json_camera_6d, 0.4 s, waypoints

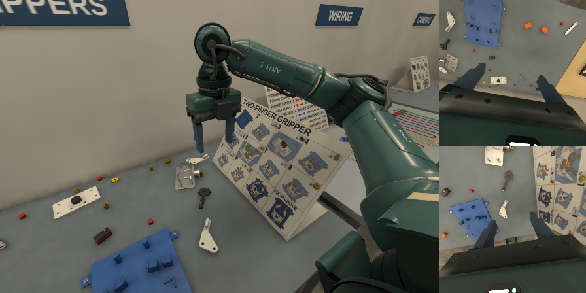R -11 -11 437, 0 84 55, 85 -29 44, 70. L -376 22 162, 0 83 56, -86 28 -42, 110. Base. Head -31 34. Camera 497, 0 -83 -56
{"right": {"position": [-0.011, -0.011, 0.437], "rotation": [-0.523, -0.467, 0.713, 0.852, -0.287, 0.437], "gripper": 0.070}, "left": {"position": [-0.376, 0.022, 0.162], "rotation": [0.510, 0.478, -0.715, -0.860, 0.283, -0.424], "gripper": 0.110}, "base": [0.000, 0.000, 0.000], "head": [-0.534, 0.588]}

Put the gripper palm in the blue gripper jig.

{"right": {"position": [-0.012, -0.011, 0.436], "rotation": [-0.523, -0.468, 0.713, 0.852, -0.288, 0.437], "gripper": 0.070}, "left": {"position": [-0.377, 0.022, 0.161], "rotation": [0.510, 0.478, -0.715, -0.860, 0.284, -0.424], "gripper": 0.110}, "base": [0.004, -0.021, 0.018], "head": [-0.534, 0.588]}
